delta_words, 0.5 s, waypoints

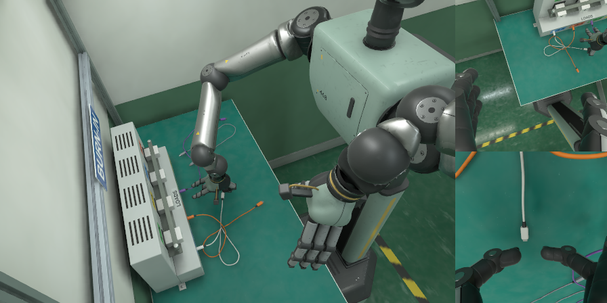R -136 1053 678, -7 98 20, -100 -7 -2, 22, tips 0 -21 129, 23 98 133, 0 19 130, -23 102 129. L 86 565 281, -36 93 6, 3 -5 100, 126, tips 0 76 145, 23 -74 147, 0 -74 147, -23 -74 147. Base. Camera 1110, -7 76 64, 100 10 0

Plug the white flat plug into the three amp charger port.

R right 2 down 26 away 3 cw 4 tipright 2 open 1t500500500i500503497m500500500r500499501 L away 1 B500500500
